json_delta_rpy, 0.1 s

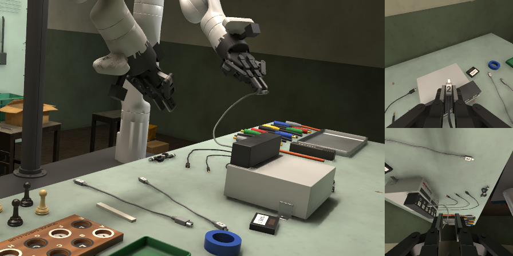R 373 -52 203, 23 64 -73, -96 28 -6, 21. L 521 127 254, 73 -35 -59, -48 -88 -7, 10. Camera 853 -903 340, -42 89 -19, 89 44 11

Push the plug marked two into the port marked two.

{"right": {"position": {"x": -1.4, "y": 0.5, "z": -0.2}}, "left": {"position": {"x": -1.3, "y": 0.1, "z": -1.6}, "rotation": {"roll": 0.3, "pitch": 0.2, "yaw": 0.5}, "grip": 0.00}}
